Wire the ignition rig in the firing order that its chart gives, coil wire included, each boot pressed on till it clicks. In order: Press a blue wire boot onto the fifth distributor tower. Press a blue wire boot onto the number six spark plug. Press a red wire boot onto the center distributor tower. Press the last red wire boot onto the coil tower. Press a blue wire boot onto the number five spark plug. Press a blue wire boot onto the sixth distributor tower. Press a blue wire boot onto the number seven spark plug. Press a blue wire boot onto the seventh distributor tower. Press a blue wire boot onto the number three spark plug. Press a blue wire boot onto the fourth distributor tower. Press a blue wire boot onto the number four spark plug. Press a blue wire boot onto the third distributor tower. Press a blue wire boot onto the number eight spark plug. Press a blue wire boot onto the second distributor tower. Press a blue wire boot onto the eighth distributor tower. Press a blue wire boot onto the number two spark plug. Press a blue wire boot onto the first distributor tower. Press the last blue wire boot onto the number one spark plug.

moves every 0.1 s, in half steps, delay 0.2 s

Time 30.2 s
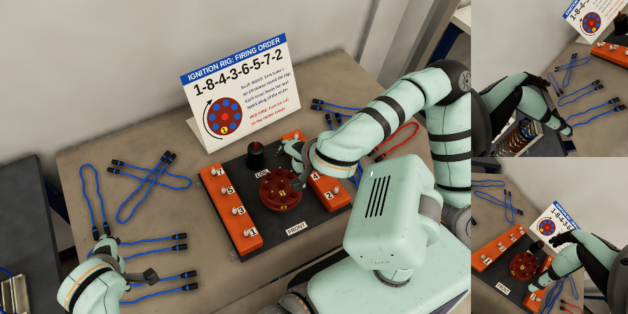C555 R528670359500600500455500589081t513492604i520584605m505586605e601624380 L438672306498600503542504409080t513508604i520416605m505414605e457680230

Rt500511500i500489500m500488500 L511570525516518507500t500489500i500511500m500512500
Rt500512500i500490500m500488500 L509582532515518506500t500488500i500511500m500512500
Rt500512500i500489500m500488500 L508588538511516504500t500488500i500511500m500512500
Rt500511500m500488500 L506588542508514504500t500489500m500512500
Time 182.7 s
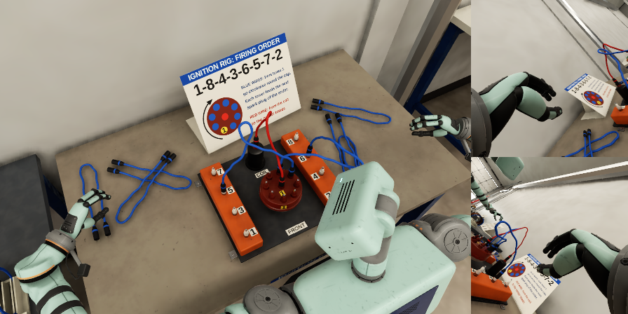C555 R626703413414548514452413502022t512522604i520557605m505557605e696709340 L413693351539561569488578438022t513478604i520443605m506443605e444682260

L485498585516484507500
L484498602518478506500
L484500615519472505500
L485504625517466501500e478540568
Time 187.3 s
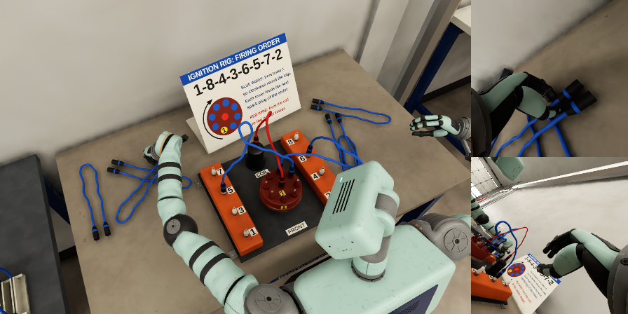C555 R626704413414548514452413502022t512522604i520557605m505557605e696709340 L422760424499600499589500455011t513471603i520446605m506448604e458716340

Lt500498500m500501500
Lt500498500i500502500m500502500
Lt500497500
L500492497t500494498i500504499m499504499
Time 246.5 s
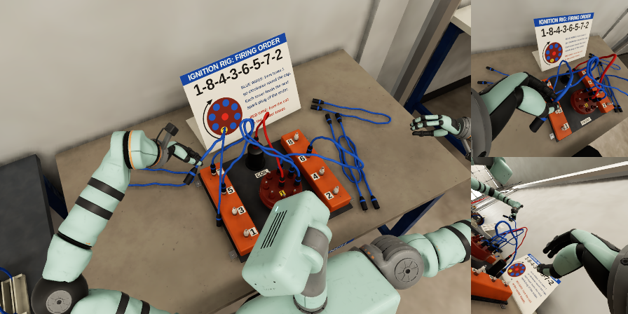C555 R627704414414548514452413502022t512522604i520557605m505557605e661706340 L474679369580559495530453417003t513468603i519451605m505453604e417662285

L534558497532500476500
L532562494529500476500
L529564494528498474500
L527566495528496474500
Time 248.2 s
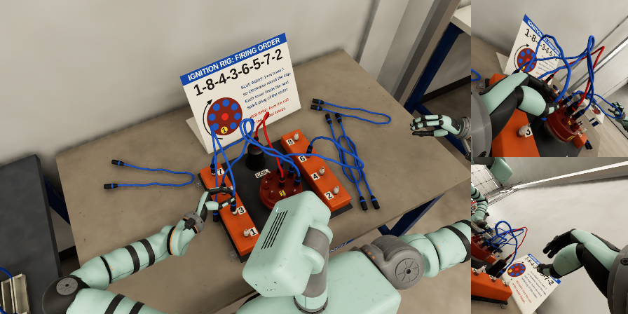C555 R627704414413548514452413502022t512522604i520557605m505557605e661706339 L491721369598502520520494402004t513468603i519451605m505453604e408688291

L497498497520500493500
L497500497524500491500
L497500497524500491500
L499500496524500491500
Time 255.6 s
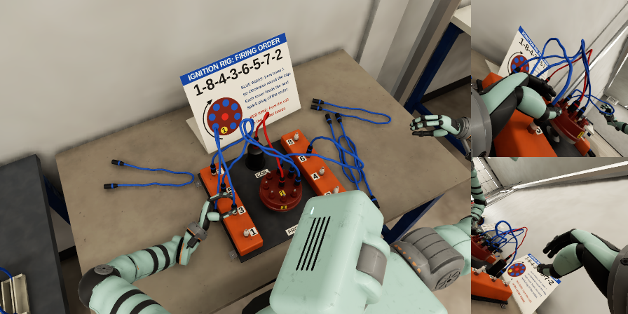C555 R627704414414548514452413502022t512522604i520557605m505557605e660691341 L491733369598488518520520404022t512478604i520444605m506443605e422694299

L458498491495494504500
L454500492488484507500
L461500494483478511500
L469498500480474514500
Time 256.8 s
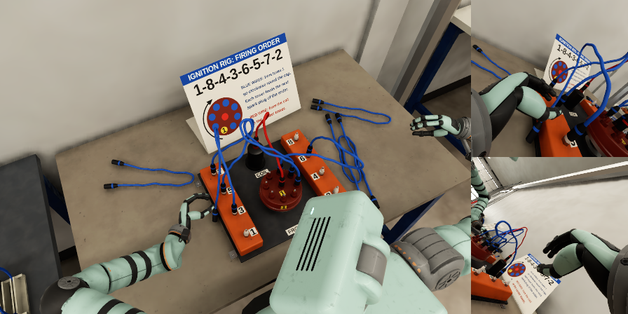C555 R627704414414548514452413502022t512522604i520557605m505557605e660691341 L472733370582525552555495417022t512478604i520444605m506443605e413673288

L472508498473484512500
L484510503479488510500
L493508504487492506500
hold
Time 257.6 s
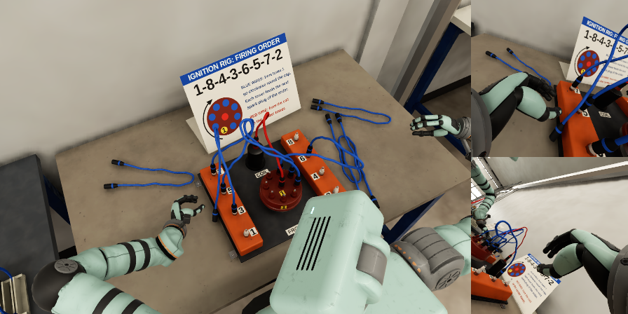C555 R627704414414548514452413502022t512522604i520557605m505557605e660691341 L465736371569547555568483429022t512478604i520444605m506443605e416662292

L519516507492494499500
L531526508486492499500
L536532509482490497500
L535532510486492499500
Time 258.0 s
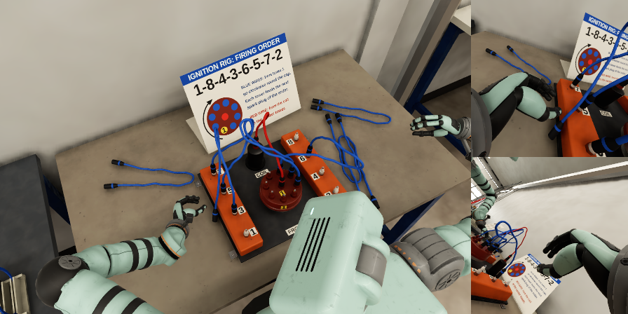C555 R627704414414548514451413502022t512522604i520557605m505557605e660691341 L468740372568549555570479432022t512478604i520444605m506443605e419663298

L530526514494496500500
L523518515497498500500
L517510511
L512504508
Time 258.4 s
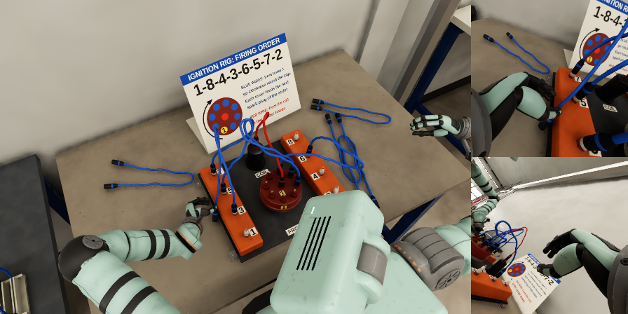C555 R627704414414548514452413502022t512522604i520557605m505557605e660691341 L475747375566553553573473437022t512478604i520444605m506443605e424666307

hold
hold
Li500499500
Lt500499500
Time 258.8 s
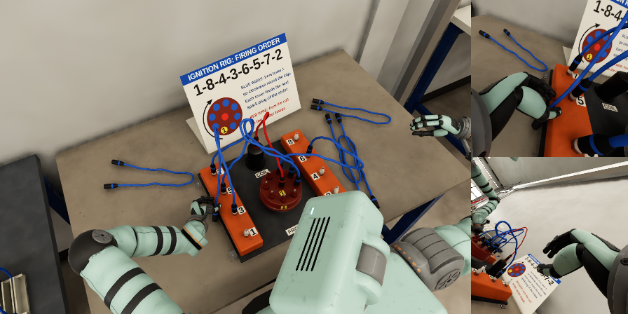C555 R626704413414548514451413502022t512522604i520557605m505557605e660691341 L476748377566553553573473437022t512478604i520444605m506443605e425667309

Lt501495499i500501500m500502499
Lt501491498i500503500m500504499
Lt501490498i500504500m499505499
Li500505499
Lt500495499m500503499
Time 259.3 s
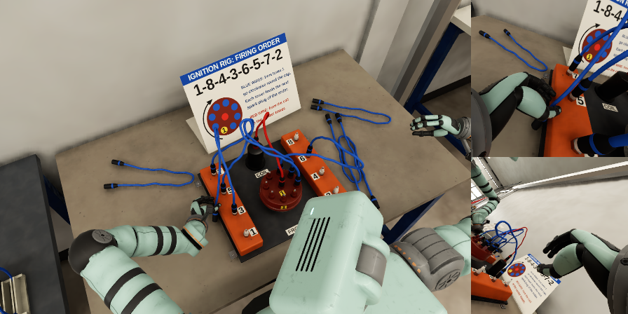C555 R626704414414548514452413502022t512522604i520557605m505557605e660691341 L476748377565553554573473438015t513473603i520444605m506446604e426667309

Lt500498500m500502500
Lt500498499i499505499
Lt500498499m500502500
Lt500497499i499505499
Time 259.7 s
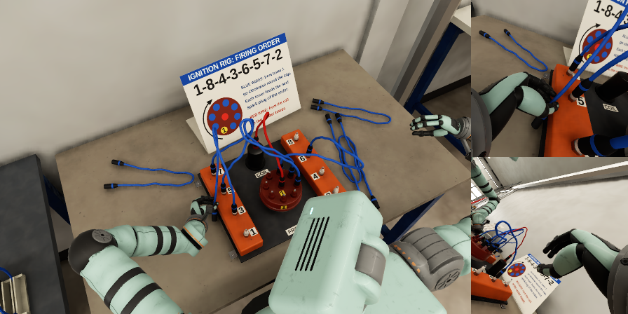C555 R626704414414548514451413502022t512522604i520557605m505557605e660691341 L476748377565553554573473438007t514467602i520446605m505449604e426667309

hold
hold
Li500505499m500502499
L503496497
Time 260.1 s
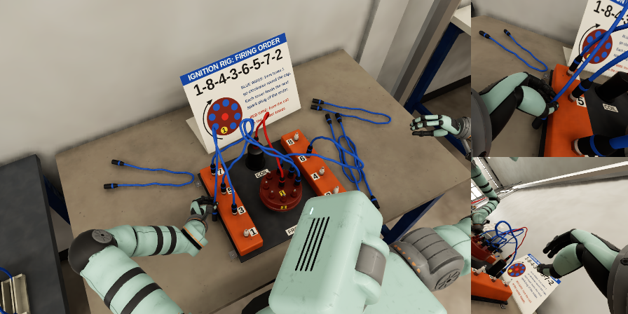C555 R626704414414548514451413502022t512522604i520557605m505557605e660691341 L476748377565553554573473438006t514467602i520447604m505450604e426666309

L502496496
L499494496t500497499
L496492495t500498500i499502500m500502500
Lt500502501i499501500m500500501
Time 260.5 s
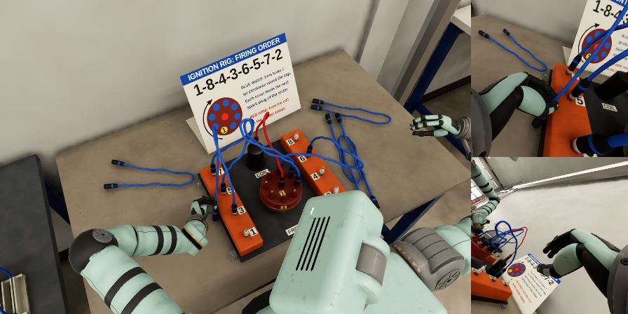C555 R627704414413548514452413502022t512522604i520557605m505557605e660691341 L477748377566553553573473437005t514467602i520449604m505450604e425666308

hold
Li500501500m500501500
hold
hold
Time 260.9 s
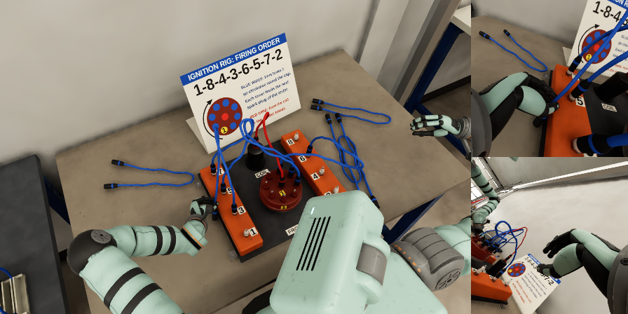C555 R627704414414548514452413502022t512522604i520557605m505557605e660691341 L476747377566553553573473437006t513468603i519450604m505449605e425666308

Lt500499500
Li500501500
Lt500496499i500502499m500502499
Lt500496499i500503499m500503499
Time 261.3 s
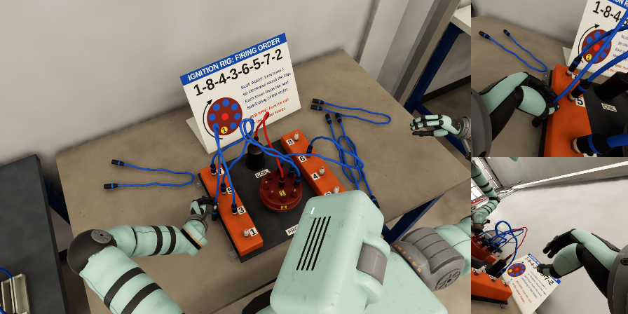C555 R627704414414548514452413502022t512522604i520557605m505557605e660691341 L476747377566553553573473437006t514468603i520450605m505450605e425666308

Lt500496499
hold
L495488494t500496499
L490472488
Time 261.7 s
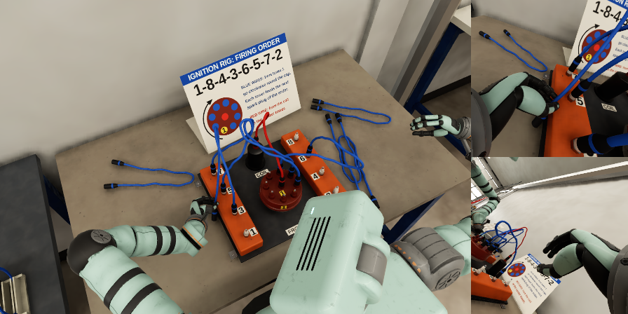C555 R627704414414548514452413502022t512522604i520557605m505557605e660691341 L476747377566553553573473437005t514468603i520450605m505451605e425666308

L484464477509500498500
L481462469523498494500
L485466458531498490500t500495498i499504499m500503498
L490470448534498490500t500493498m500504498
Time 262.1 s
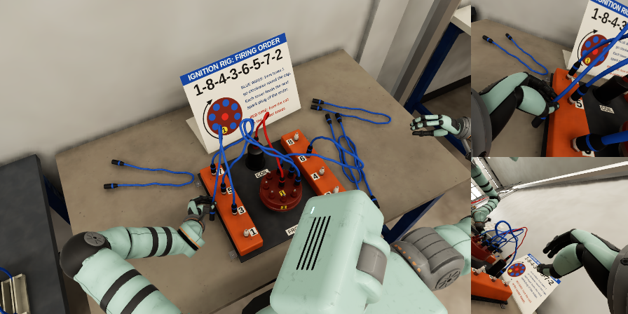C555 R627704414413548514452413502022t512522604i520557605m505557605e660691341 L474742374566550556573475436005t514468603i520450605m505451605e420665301

L502472443535496492500t500491497i499505499m500505498
L512476443535496492500t501489496i499506498m499506498
L523478444535496492500t501487495i499508497m499507497
L536476446536494493500t501485494i499509497m499508497
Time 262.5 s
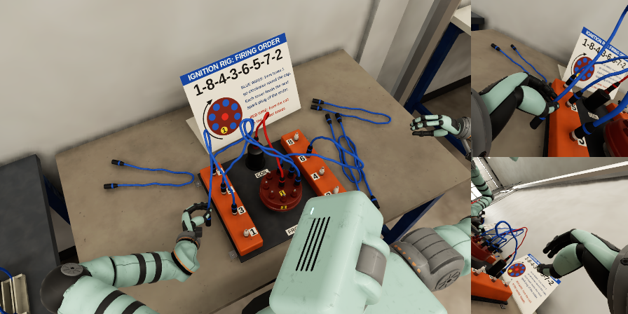C555 R626704414414548514452413502022t512522604i520557605m505557605e660691341 L473735363567531568573487433004t514467603i520450605m506451604e414675289

L552474456536490493500
L566472470533488493500i498509497
L579468491529486494500
L586462512523484496500t501484494e561598551
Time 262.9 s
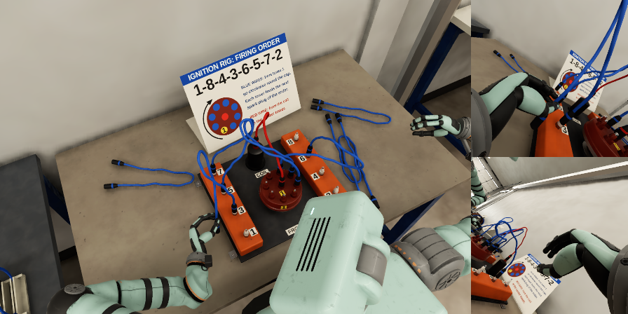C555 R627704414414548514452413502022t512522604i520557605m505557605e660691341 L482729354563510577577500436004t514468603i520451605m505452605e415692287

L584460531515482496500e573584559
L578458547509484495500
L569456557505484496500m500508496
L560456565502484496500i499510496
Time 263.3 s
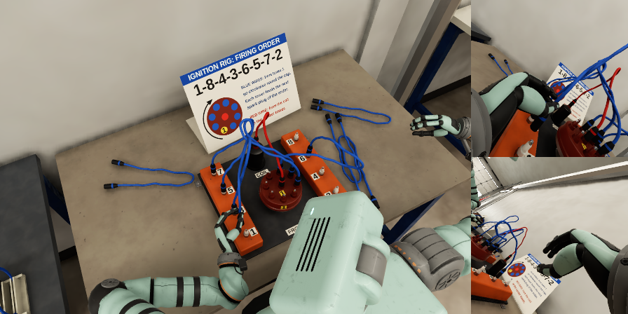C555 R627704414414548514452413502022t512522604i520557605m505557605e660691341 L500721359553497585585506447004t513468604i519450605m505452605e430711299

L552458571498486494500
L545460572496488495500t501483493
L537462569495488497500
L527466563493490495500i498510497
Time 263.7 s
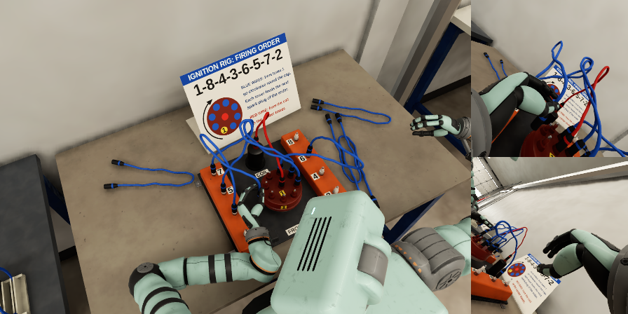C555 R627704414414548514452413502022t512522604i520557605m505557605e660691341 L513712375543495590590503457004t514468604i520451605m506453605e447716311

L521472556492490494500
L516480547491490495500
L509494532492492496500
L504510515m499508496
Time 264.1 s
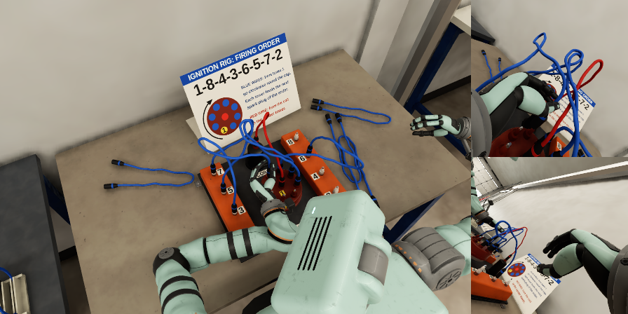C555 R627704414414548514452413502022t512522604i520557605m505557605e660691341 L518706389535499594594497465004t514468604i520451605m506453605e458715319

L500514503499498498500
hold
Li498510496
hold
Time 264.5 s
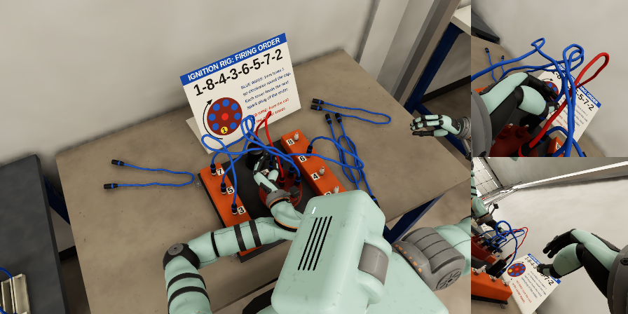C555 R627704414414548514452413502022t512522604i520557605m505557605e660691341 L519708392532501595595495468004t514468604i520451605m505453605e460716319

hold
hold
hold
L497498500
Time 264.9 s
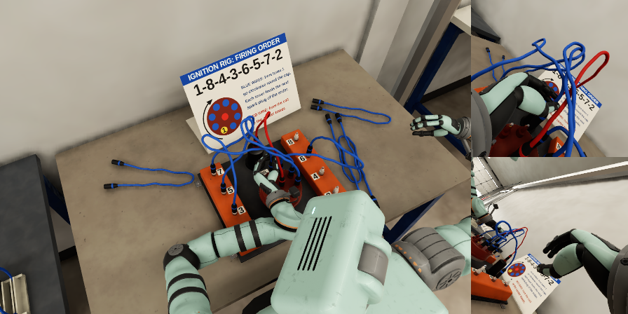C555 R627704414414548514452413502022t512522604i520557605m505557605e660691341 L519708392532501595595495468004t514468604i520451605m505453605e460716319

L496502501
L494506502
L493506504t501483493
L493504504
L494506500
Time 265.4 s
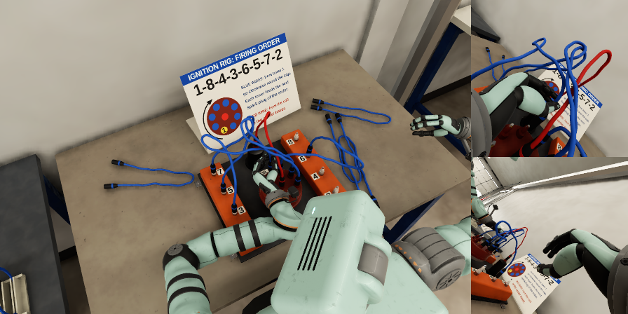C555 R627704414414548514452413502022t512522604i520557605m505557605e660691341 L518710393532501595595495468004t514468604i520451605m505453605e460715319

L497508497
L500508497
L500508497
L500508497
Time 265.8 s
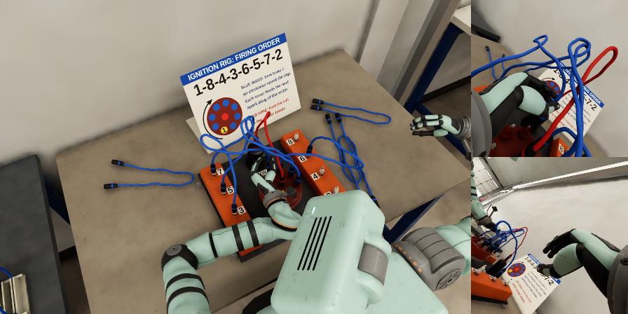C555 R627704414414548514452413502022t512522604i520557605m505557605e660691341 L518712394532501595595495468004t514468604i520451605m505453605e459716319

L502508496504500502500
L502506493508500504500
L504506492509500505500
L505506493509500505500
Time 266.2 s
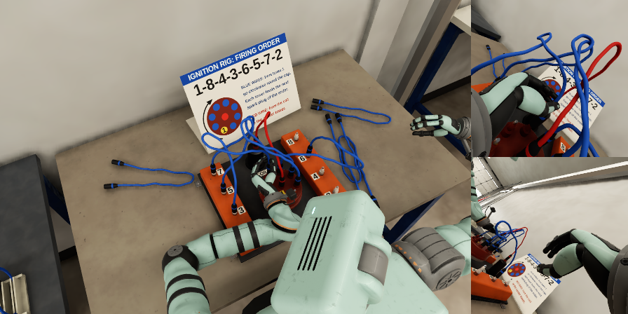C555 R627704414414548514452413502022t512522604i520557605m505557605e660691341 L518714393532499595595496468004t514468604i520451605m505453605e460716318

L505506493510500502500
L503506495507500502500
L502510496
L500512497
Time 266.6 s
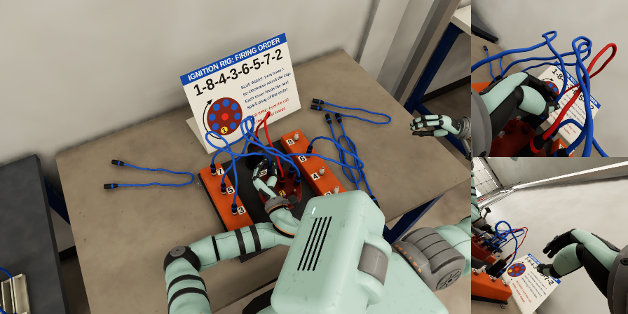C555 R627704414414548514452413502022t512522604i520557605m505557605e660691341 L519716392532493595595501468004t514468604i520451605m505453605e461717318

L499512498
L497512497
L497514497i498510497
L497514500
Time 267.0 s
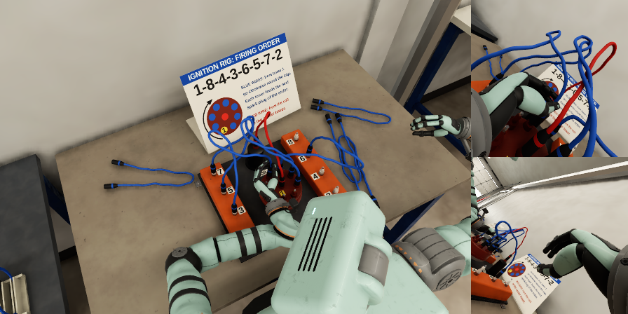C555 R627704414414548514452413502022t512522604i520557605m505557605e660691341 L520718392532493594595502468004t514468604i520451605m505453605e461718318

L500516500m499507497
L499518498
L500518497
L500518497t497485494
